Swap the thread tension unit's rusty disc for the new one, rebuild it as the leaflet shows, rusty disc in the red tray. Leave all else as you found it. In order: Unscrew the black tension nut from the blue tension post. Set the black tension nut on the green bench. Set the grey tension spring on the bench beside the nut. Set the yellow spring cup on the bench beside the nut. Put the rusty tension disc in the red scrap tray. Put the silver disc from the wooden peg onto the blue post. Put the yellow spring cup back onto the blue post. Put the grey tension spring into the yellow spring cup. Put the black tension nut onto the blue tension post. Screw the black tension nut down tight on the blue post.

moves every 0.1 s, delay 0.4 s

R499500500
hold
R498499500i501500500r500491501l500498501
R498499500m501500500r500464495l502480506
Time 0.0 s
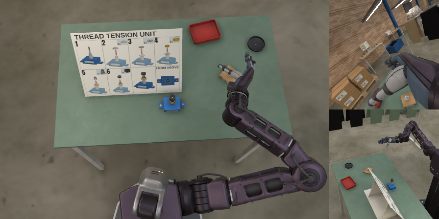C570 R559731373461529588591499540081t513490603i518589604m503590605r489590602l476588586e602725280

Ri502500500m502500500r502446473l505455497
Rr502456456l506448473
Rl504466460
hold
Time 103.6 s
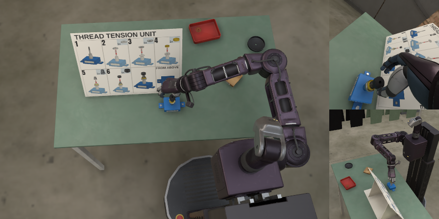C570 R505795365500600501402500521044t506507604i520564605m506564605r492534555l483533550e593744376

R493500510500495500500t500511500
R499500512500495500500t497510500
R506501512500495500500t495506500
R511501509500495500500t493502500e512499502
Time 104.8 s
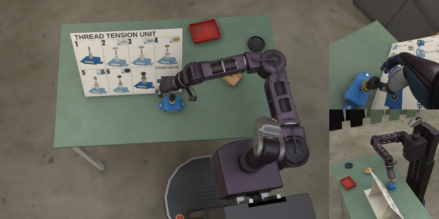C570 R505795368500600501400500501029t504522603i520564605m506564605r492534555l483533550e594746377

R485500499500495500500t507508500
R488500505500495500500t503510500
R493501510500495500500t499511499
R500501512500495500500t496509499
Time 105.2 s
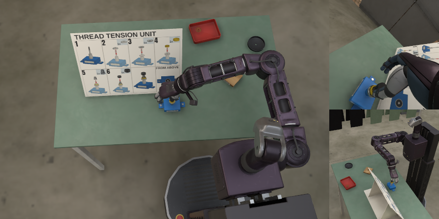C570 R503795362500600500400500493047t514504605i520564605m506564605r492534555l483533550e591747376

R505501512500494500500
R511501509500494500500t493500501
R515501505500495500500t492495501
R516502498501495499500t492491502
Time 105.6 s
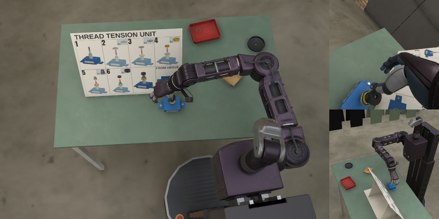C570 R499795365500600500401500486033t521518604i520564605m506564605r492534555l483533550e589749376

R515502492500495499500t495486502
R510502486500495499500t500483503
R505501482500495500500t505484502
R498500481500495500500t510490501
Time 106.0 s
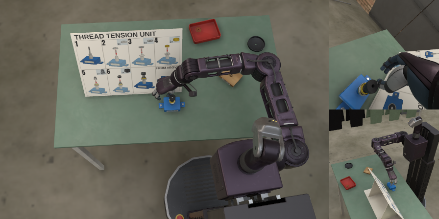C570 R503795368500600501402500478024t509527602i520564605m506564605r492534555l483533550e592750377

R492500484500495500500t513498501
R486500491500495500500t512504501e487500498
R484500497499495500500t510510501e483501497
R486501504500495499500t504513500
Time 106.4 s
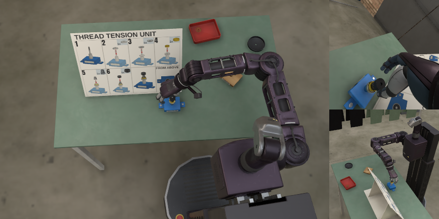C570 R506796363500600501404500471046t504505604i520564605m506564605r492534555l483533550e593751377

R490501510500495500500t500515500
R497500515500495500500t497511499
R505501516500495500500t496506500
R512501512501495500500t494500500
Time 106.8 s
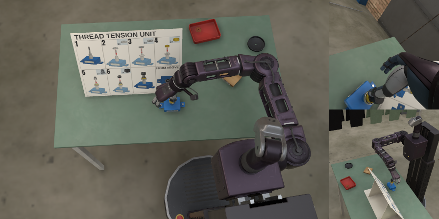C570 R501796361500600500407500464043t522508605i520564605m506564605r492534555l483533550e587752376

R518501506500495500500t493496501
R523501500500495499500t493490501
R526502496500495499500t496485502
R519501495t501483503
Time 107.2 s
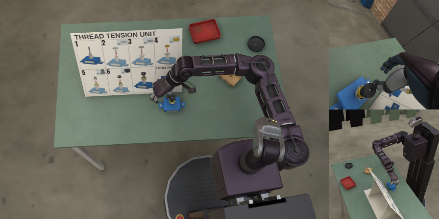C570 R501795366500600501409500458025t518526603i520564605m506564605r492534555l483533550e587754376

Rt505482503
R502499497500500500500t504494501
Rt503501500
Rt502504500
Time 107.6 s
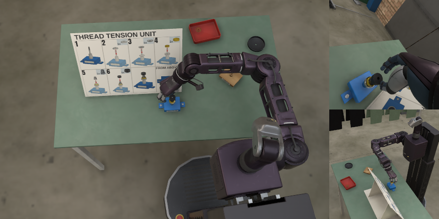C570 R509796366500600501412501452033t508518604i520564605m506564605r492534555l483533550e594755377

hold
R500500499t500506500i500495500m500495500
hold
Rt500505500m500495500
